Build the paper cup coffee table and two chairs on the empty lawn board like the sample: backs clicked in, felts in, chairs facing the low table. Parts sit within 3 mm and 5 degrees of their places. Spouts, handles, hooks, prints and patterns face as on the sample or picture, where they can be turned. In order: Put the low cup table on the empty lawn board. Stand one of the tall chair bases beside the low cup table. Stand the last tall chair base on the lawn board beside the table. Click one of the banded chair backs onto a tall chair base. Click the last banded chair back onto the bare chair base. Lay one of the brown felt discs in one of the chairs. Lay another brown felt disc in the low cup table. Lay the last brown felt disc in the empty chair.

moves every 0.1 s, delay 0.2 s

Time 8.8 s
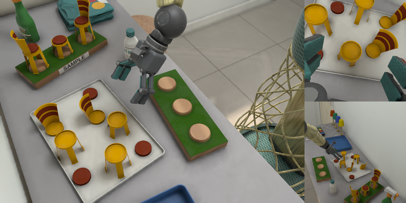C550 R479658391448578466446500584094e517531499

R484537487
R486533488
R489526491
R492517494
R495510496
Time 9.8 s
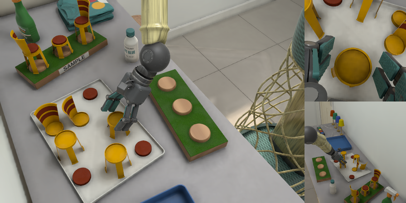C550 R469680383447578467446499584077e507551487

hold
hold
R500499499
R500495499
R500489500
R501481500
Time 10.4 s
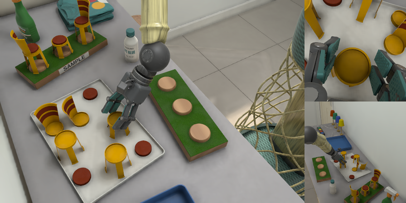C550 R469680383447578467446499584062e507551487

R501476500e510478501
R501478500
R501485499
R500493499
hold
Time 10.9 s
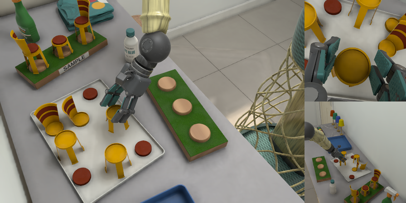C550 R469670383447578467446499584061e511542488

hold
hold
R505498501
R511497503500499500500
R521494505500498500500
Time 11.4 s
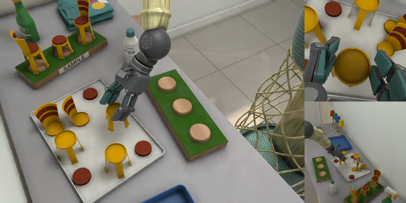C550 R469669383447578467446499584061e512541488

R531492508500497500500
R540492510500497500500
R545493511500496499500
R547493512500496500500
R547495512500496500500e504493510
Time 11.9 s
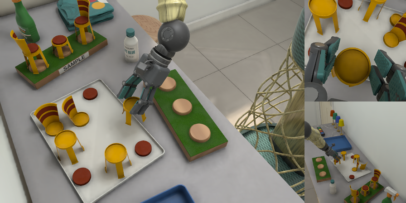C550 R482666387449578464443499582061e513538494

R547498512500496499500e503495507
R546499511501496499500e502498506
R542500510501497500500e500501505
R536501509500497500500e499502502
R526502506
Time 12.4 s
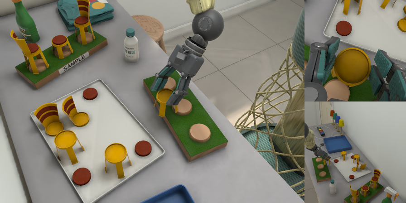C550 R510663394452578461436499577061e515536500

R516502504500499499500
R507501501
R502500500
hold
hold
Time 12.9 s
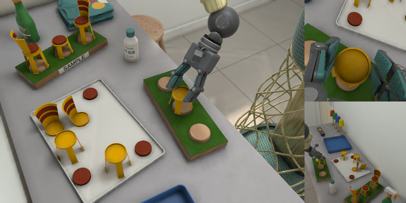C550 R520664396453578459434500575061e514537501

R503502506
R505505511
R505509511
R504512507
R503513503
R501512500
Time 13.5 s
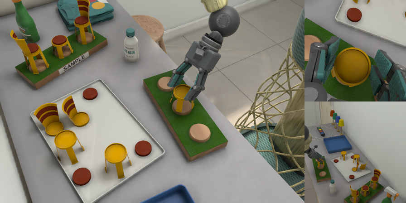C550 R522666400453578459434500575061e513539504

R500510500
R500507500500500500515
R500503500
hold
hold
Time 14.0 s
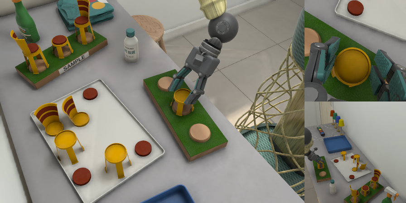C550 R522672400453578459434500575062e511545503

R501499500
R502494501
R501487501
R495477498500501501500
R486472494500504501500
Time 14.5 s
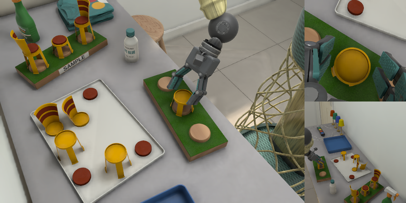C550 R522671401453578459434500575076e511544503

R471478486500507500500e512477491
R457487478500508500500
R451492475500509501500
R451493475499509501500
R452494476499509501500
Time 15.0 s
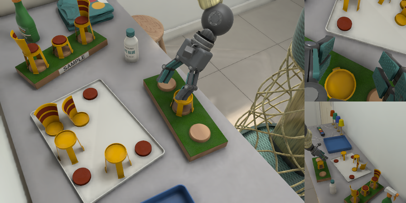C550 R511660395449578463441500581076e516534501

R452495476499510502500
R451498475500510502500
R451499475500509501500e497505470
R451500475499509501500e497507470
R452501476499509502500
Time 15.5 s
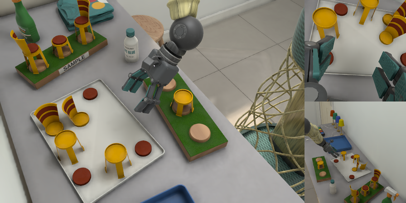C550 R483658382442577473456499590076e515534488

R452503476499509502500
R452505476500509502500
R455506478500509502500
R461506480499508502500
R472505486499505501500
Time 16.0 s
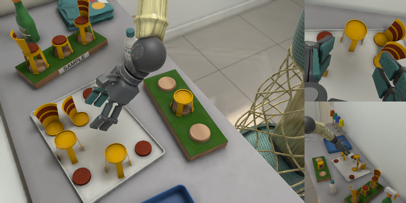C550 R457658369437576482472500596076e513541471

R482503492500503501500
R492501496
hold
hold
hold
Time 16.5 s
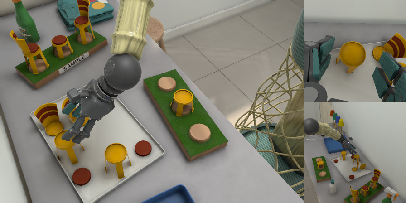C550 R443661362435575488481500598076e511548462

R498503500
R494508499
R489515498
R486520498
R485521498
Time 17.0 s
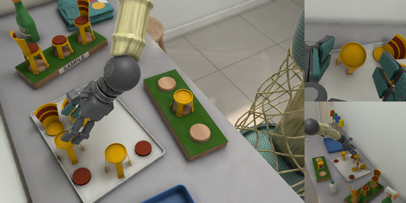C550 R442662362434575488481500598076e511549462

R487519498
R490514498
R494509499
hold
R499500500
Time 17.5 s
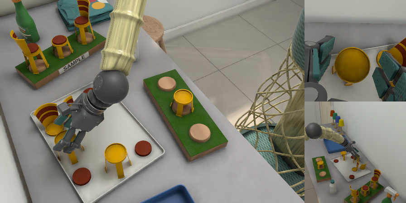C550 R434672361435575488481500598076e508559458

R500500500
R500500500500501500485
hold
hold
hold
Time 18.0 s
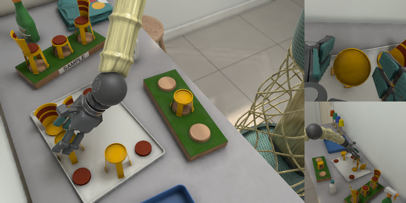C550 R433673361434575488482500598072e508560458

R501499500
R501495499
R500489499500500500497
R500481500500500500496
R500475500500500500509
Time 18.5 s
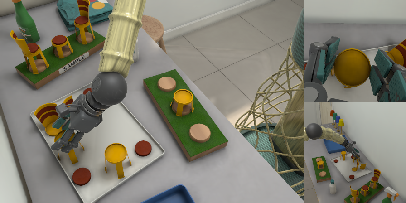C550 R433672361434575488482500598062e508559458

R501478500
R501486500e503490502
R500493500e502494500
Re501498500
hold
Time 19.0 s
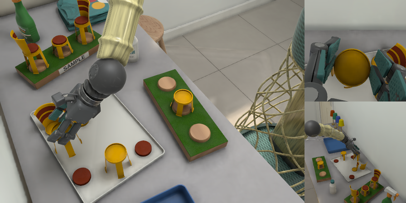C550 R433662361434574488482500598061e510553460

hold
hold
hold
R506499502500498500500
R512497506500497500500
R522494512500495500500
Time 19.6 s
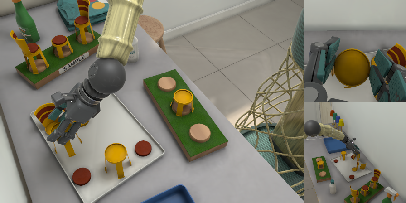C550 R434662361434575488482500598061e510553460

R533491516500492500500
R542490519500491500500
R546490520500490500500
R548492519500489499500
R549493517500489499500
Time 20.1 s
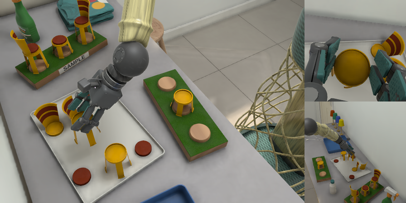C550 R448659368436574481471500596061e511544471

R550494513500490499500
R551494510501490499500
R552495507501489500500e507487515
R553496503500489500500
R553498499500489499500
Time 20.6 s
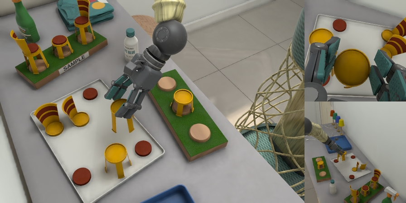C550 R477654376442574467451500587061e514536487

R552499496501489499500
R552500492501489499500
R552501489500489500500
R552502486500489500500
R550504485500489499500
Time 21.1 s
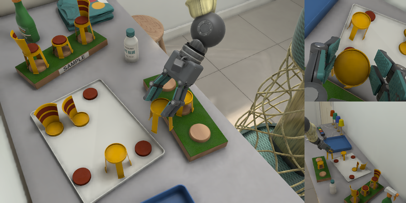C550 R506654374450575456434499575061e516532489

R546504484500490499500e501500478
R540504485500492500500
R528502488500494500500
R517502493500496499500
R508501497
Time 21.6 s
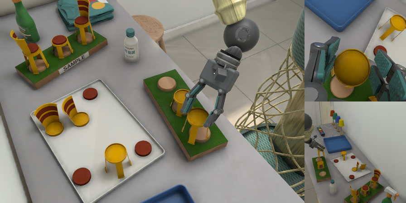C550 R531655366458575448422499562061e516533479

R502500500500499500500
hold
hold
R501501504
R501503509
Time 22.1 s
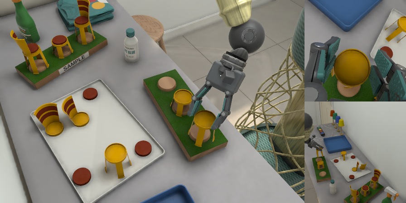C550 R534656365460575447420499560061e516533476

R502506517500501500500
R502509521
R501511516
R501511507
R501511501
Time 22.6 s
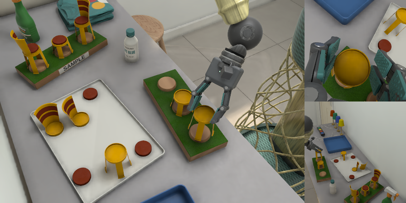C550 R534659373459575447420499561061e515536481

R501511499
R500509500
R500507500500500500515
R500504500
hold
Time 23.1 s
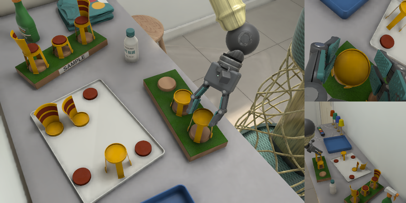C550 R534664374459575448420499561061e512541481

hold
R501499500
R502494501
R501487502
R496477501500501500500e510478510
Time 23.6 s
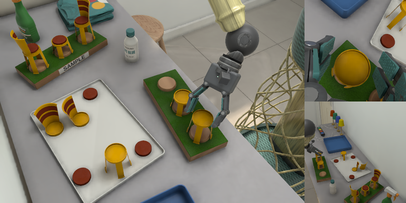C550 R534665374460575448420499561076e511542481

R488473499e514472512
R472480493500501500500e511479509
R457492486501501499500e506490503
R449500482501502499500e502496497
R449503482e501499493
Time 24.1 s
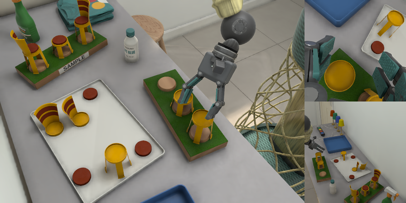C550 R526654372459575448421500562076e516532485

R451503482500502500500
R452503483501502500500
R451504483
R451505483500501499500
R455507484500502499500
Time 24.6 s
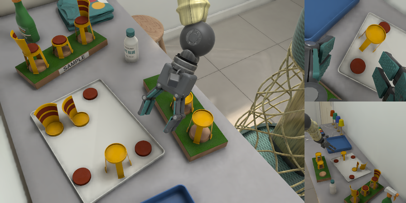C550 R498656363458576451423500564076e517531481

R461508487
R473508490e500504482
R484506494e500503487
R494502497e500502495
R499501500500501500500e499502499
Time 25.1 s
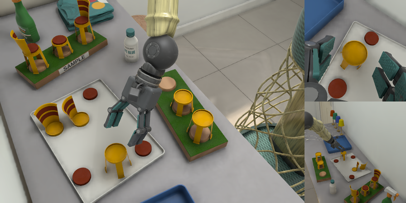C550 R478660356459577452424501565076e517533471

Re499501501
hold
hold
R499503498
R497508496
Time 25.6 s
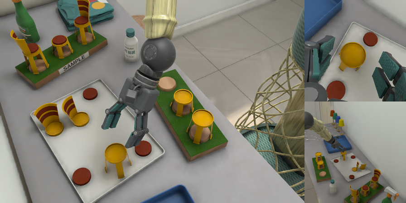C550 R477660355458577452425501566076e517534469

R493515493
R491521490
R491522489
R493520490
R494514493
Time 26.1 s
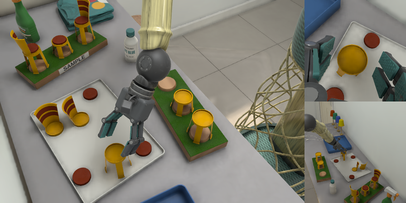C550 R474666352458577452425501566076e514540466

R497509495
R498504497
hold
hold
R501499501500500500485
